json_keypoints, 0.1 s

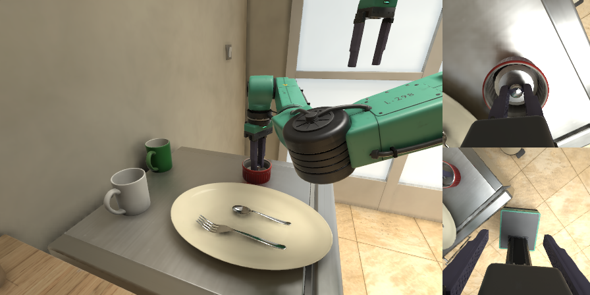R 387 63 330, 0 0 -100, 0 -100 0, 80. L 468 327 43, -1 -1 -100, 31 -95 0, 20. Camera -35 650 375, 84 -34 -42, -39 -92 -3
{"right": {"points": [386.8, 63.5, 449.6, 386.5, 113.3, 329.5, 386.5, 13.3, 329.7]}, "left": {"points": [468.7, 327.5, 163.1, 474.1, 308.1, 43.2, 461.9, 345.8, 43.1]}}

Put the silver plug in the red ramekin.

{"right": {"points": [386.3, 63.1, 449.7, 386.2, 113.0, 329.7, 386.1, 13.0, 329.8]}, "left": {"points": [468.2, 327.9, 157.0, 470.8, 317.8, 37.1, 464.6, 336.8, 37.0]}}
